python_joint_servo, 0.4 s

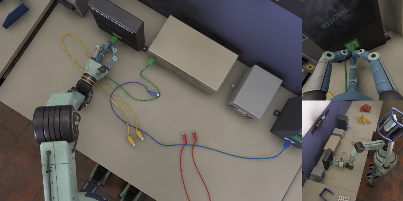R joints -37 65 97 35 -77 140, 600 308 50, 99 5 -10, -6 -50 -86, 4, tips 0 -12 145, 6 3 142, -10 7 144. Torso joints 290. Base. Camera 391 -10 1184, 10 6 -99, 54 -84 0
arm.servo_j([-0.640, 1.138, 1.699, 0.612, -1.345, 2.443])
arm.gripper.move(0.004)
arm.move_thumb(0.000, -0.012, 0.145)
arm.move_index(0.006, 0.003, 0.142)
arm.move_middle(-0.010, 0.007, 0.144)
torso.move(0.290)
base.move(0.000, 0.000, 0.000)

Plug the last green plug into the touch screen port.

arm.servo_j([-0.635, 1.135, 1.702, 0.606, -1.344, 2.445])
arm.gripper.move(0.000)
arm.move_thumb(0.000, -0.008, 0.143)
arm.move_index(0.003, 0.002, 0.141)
arm.move_middle(-0.003, 0.002, 0.141)
